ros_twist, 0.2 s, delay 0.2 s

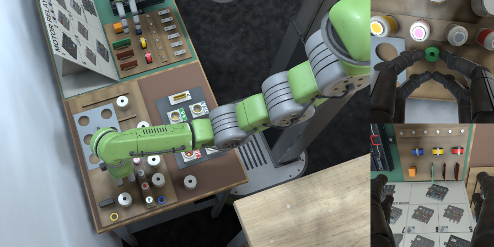R 416 -330 208, 0 0 -100, 0 100 0, 126, tips 18 -74 147, 18 74 147, -18 74 147, -18 -74 147. L 575 116 41, 0 0 -100, -9 100 0, 18, tips 19 16 146, 18 -18 147, -18 -8 144, -18 8 144. Base. Camera 513 488 1261, -13 -35 -93, -94 33 1

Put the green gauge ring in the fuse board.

right_twist: {linear: {x: 0.000, y: 0.000, z: 0.000}, angular: {x: 0.00, y: 0.00, z: 0.00}}
right_gripper: {position: 0.126}
right_thumb: {thumb_x: 0.000, thumb_y: 0.000, thumb_z: 0.000}
right_index: {index_x: 0.000, index_y: 0.000, index_z: 0.000}
right_middle: {middle_x: 0.000, middle_y: 0.000, middle_z: 0.000}
right_ring: {ring_x: 0.000, ring_y: 0.000, ring_z: 0.000}
left_twist: {linear: {x: -0.162, y: -0.098, z: 0.064}, angular: {x: 0.01, y: 0.01, z: 0.22}}
left_gripper: {position: 0.004}
left_thumb: {thumb_x: 0.000, thumb_y: 0.000, thumb_z: 0.000}
left_index: {index_x: 0.000, index_y: 0.000, index_z: 0.000}
left_middle: {middle_x: 0.000, middle_y: 0.000, middle_z: 0.000}
left_ring: {ring_x: 0.000, ring_y: 0.000, ring_z: 0.000}
cmd_vel: {linear: {x: 0.000, y: 0.000}, angular: {z: 0.00}}
